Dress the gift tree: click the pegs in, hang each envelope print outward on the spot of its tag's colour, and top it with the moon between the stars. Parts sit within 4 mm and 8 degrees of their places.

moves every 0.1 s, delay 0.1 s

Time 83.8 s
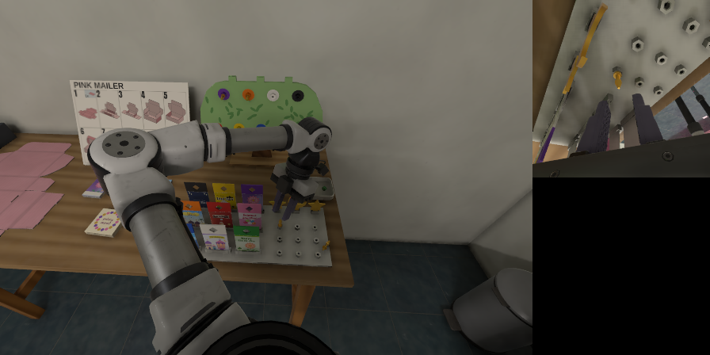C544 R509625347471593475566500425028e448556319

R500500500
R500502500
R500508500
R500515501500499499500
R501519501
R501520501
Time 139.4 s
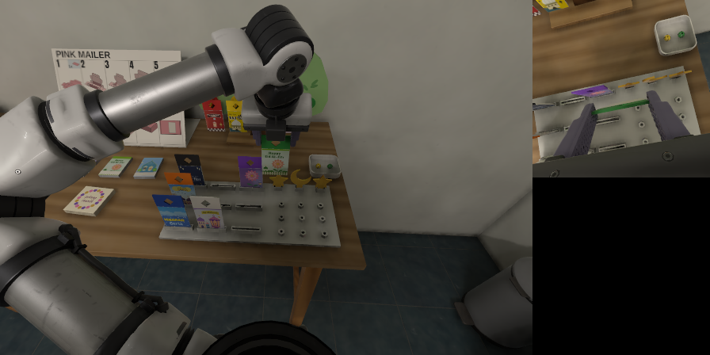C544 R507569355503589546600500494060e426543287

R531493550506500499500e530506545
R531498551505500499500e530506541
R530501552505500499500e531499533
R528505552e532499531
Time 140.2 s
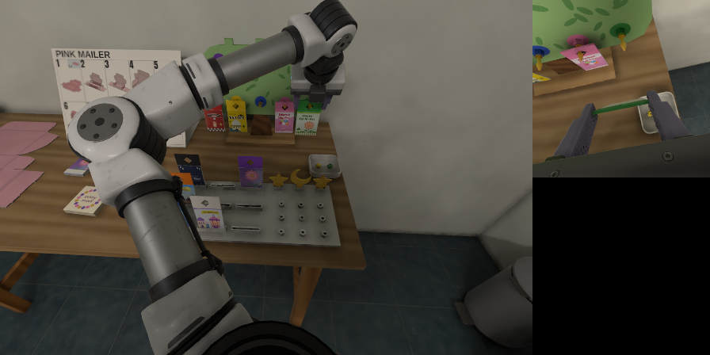C544 R530570395503584554600500494060e451543316

R511531543
R507528533
R503522522
R500512511
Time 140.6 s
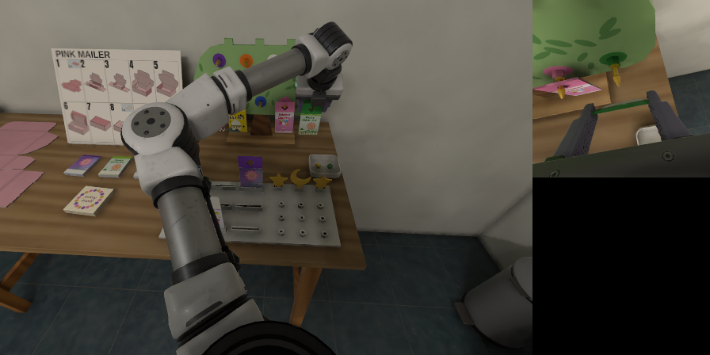C544 R534581411503584554600500494060e461548325

hold
hold
hold
hold
R500501505
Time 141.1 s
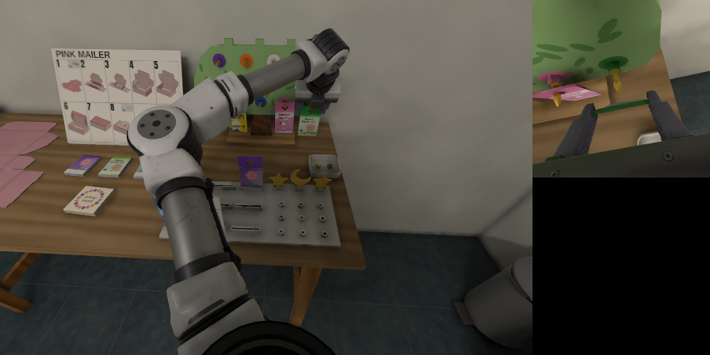C544 R534583412504584554600500494060e461550326

R500501510500501500500
R501501514
R501501515
R501501514
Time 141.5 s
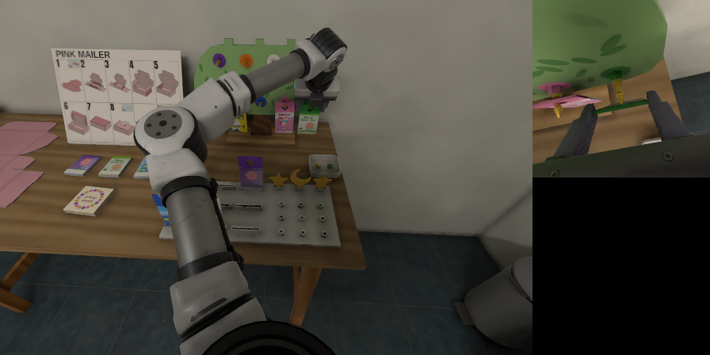C544 R534583416504584554600500493060e463551327

R500501513
R501502509
R501503505
R500503502
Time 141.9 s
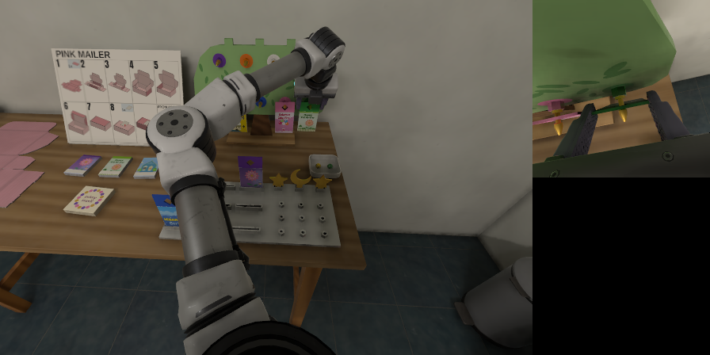C544 R535584421504584554600500493060e466552328

hold
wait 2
R500501500500500500514
R500500500500500500509
hold
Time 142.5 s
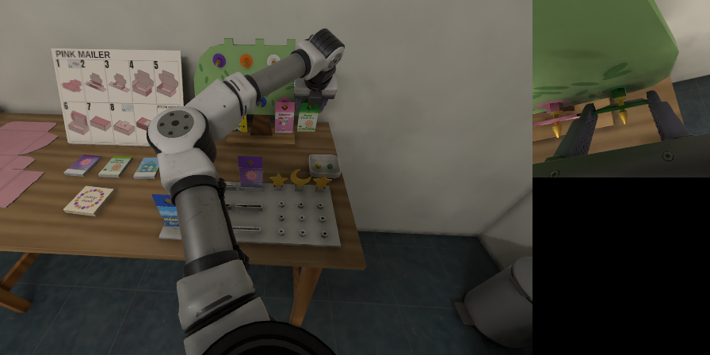C544 R535585421504584554600500493060e467552329

R500500500
hold
hold
hold
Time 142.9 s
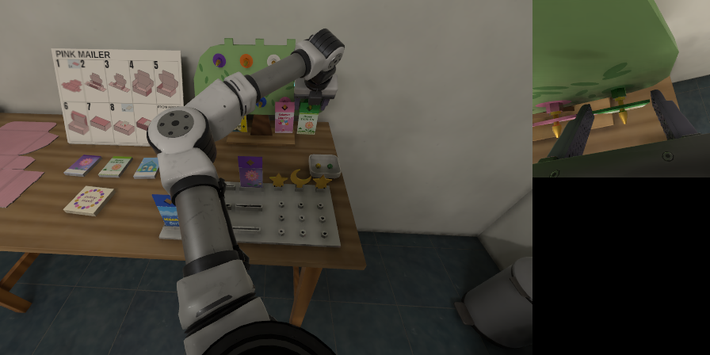C544 R535585421504584554600500493069e467552329

hold
R500497492
R498494484
R494489473
R488488467
R478487461
